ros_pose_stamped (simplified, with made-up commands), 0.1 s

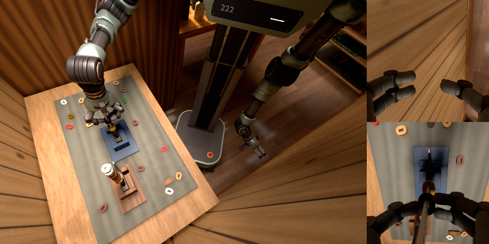R 391 -395 961, 8 -1 -100, -73 68 -7, 18, tips 0 -20 130, 12 15 131, -12 15 131. L 201 331 629, 18 71 -69, -77 -33 -54, 33, tips 0 26 130, 12 -24 131, -12 -24 131. Base. Camera 646 -92 1547, -49 -4 -87, -24 97 9
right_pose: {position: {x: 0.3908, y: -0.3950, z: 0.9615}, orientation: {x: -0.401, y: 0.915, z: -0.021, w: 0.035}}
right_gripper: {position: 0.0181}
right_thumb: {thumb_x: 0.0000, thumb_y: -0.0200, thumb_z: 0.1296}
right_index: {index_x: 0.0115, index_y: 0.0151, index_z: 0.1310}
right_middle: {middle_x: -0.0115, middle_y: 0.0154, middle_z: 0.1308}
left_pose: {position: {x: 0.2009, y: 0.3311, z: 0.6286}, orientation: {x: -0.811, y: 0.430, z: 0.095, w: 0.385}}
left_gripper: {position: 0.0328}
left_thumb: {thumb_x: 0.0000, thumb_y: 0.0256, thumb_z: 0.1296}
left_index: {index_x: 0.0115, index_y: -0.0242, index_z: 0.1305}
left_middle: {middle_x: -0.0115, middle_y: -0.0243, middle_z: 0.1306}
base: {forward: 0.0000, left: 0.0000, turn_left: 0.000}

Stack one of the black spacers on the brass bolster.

right_pose: {position: {x: 0.3909, y: -0.3948, z: 0.9625}, orientation: {x: -0.401, y: 0.915, z: -0.021, w: 0.035}}
right_gripper: {position: 0.0033}
right_thumb: {thumb_x: 0.0000, thumb_y: -0.0154, thumb_z: 0.1270}
right_index: {index_x: 0.0115, index_y: 0.0117, index_z: 0.1295}
right_middle: {middle_x: -0.0115, middle_y: 0.0112, middle_z: 0.1288}
left_pose: {position: {x: 0.2009, y: 0.3311, z: 0.6287}, orientation: {x: -0.811, y: 0.430, z: 0.095, w: 0.385}}
left_gripper: {position: 0.0324}
left_thumb: {thumb_x: 0.0000, thumb_y: 0.0254, thumb_z: 0.1291}
left_index: {index_x: 0.0115, index_y: -0.0238, index_z: 0.1305}
left_middle: {middle_x: -0.0115, middle_y: -0.0238, middle_z: 0.1306}
